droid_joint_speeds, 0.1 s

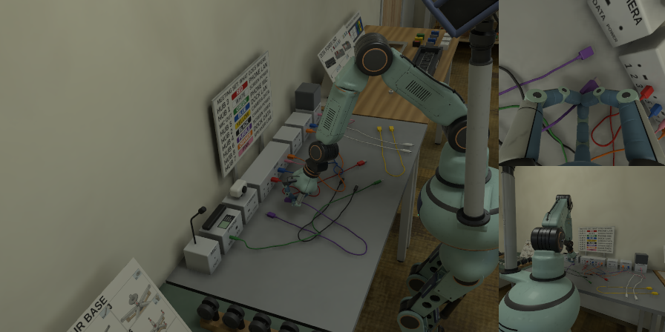R joints -20 37 119 46 -11 39, 497 154 859, 45 4 -89, 35 -93 13, 1, tips 0 -9 132, 6 4 129, -8 6 132. Torso joints 303. Base. Camera -65 1486 1977, 40 -73 -55, -90 -42 -9

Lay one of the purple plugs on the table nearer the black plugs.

[-0.17, -0.18, 0.38, 0.82, -0.27, 0.35, 1.00, 0.000, 0.011, -0.009, -0.010, -0.005, -0.014, 0.010, -0.010, -0.014, 0.000, 0.000, 0.000, 0.00]
